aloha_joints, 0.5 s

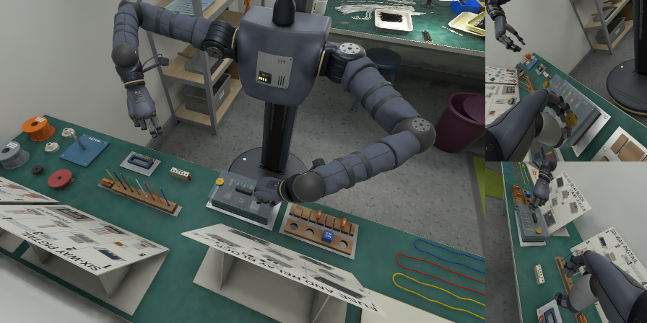R joints 154 76 -146 120 -72 52 172, 454 -290 211, 0 0 -100, 74 68 1, 36, tips 15 21 124, 23 72 125, 7 73 126, -10 40 66, -21 39 59. L joints 87 43 -93 89 122 -67 -68, 508 125 90, 0 0 -100, 28 96 0, 12, tips 9 -34 123, 24 -65 126, 6 -57 123, -10 -41 57, -22 -41 51. Torso joints 631. Base. Camera 905 204 796, -57 -24 -79, -37 93 -2
[1.517, 0.743, -1.631, 1.562, 2.128, -1.174, -1.187, 0.13, 0.009, -0.034, 0.123, 0.024, -0.065, 0.126, 0.006, -0.057, 0.123, -0.010, -0.041, 0.057, -0.022, -0.041, 0.051, 2.679, 1.330, -2.554, 2.090, -1.248, 0.912, 3.009, 0.38, 0.015, 0.021, 0.124, 0.023, 0.072, 0.125, 0.007, 0.073, 0.126, -0.010, 0.040, 0.066, -0.021, 0.039, 0.059, 0.631, 0.000, 0.000, 0.000]

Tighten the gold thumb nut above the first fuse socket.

[1.518, 0.741, -1.629, 1.568, 2.129, -1.195, -1.207, 0.21, 0.022, -0.027, 0.124, 0.024, -0.070, 0.126, 0.006, -0.056, 0.121, -0.010, -0.041, 0.057, -0.021, -0.041, 0.051, 2.682, 1.334, -2.555, 2.093, -1.250, 0.915, 3.011, 0.38, 0.015, 0.021, 0.124, 0.024, 0.073, 0.125, 0.006, 0.073, 0.125, -0.010, 0.040, 0.066, -0.021, 0.039, 0.059, 0.631, 0.000, 0.000, -0.001]
